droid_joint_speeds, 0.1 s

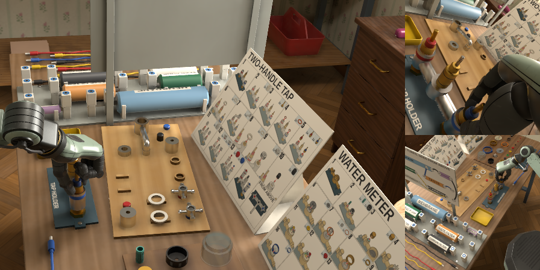R joints 8 -8 116 31 -84 -50, 476 67 95, 3 4 -100, 70 71 5, 10, tips 16 35 149, 24 73 150, 8 54 84, -13 50 74. Torso joints 757. Base. Camera 620 -978 929, 10 83 -55, 99 -6 9

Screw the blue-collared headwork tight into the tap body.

[0.00, 0.00, 0.00, 0.00, 0.00, 0.00, 1.00, -0.046, -0.188, 0.052, -0.026, 0.187, 0.051, 0.000, 0.000, 0.000, 0.000, 0.000, 0.000, 0.000, 0.000, 0.000, 0.00]
